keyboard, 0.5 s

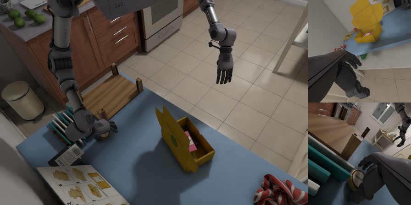R -318 945 570, 4 100 4, 66 -6 75, 82, tips 15 -2 124, 25 95 126, 5 96 125, -15 96 122, -37 91 108. L 315 837 846, -1 100 -5, 14 5 99, 68, tips 15 -5 124, 24 -88 126, 5 -88 126, -15 -89 122, -37 -88 109. Base. Camera 963, -5 78 63, 100 6 0

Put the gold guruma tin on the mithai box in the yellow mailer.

R> x33 thumb 0 17 0 index -1 -17 0 middle 0 -17 0 ring 2 -17 0 little 3 -12 2
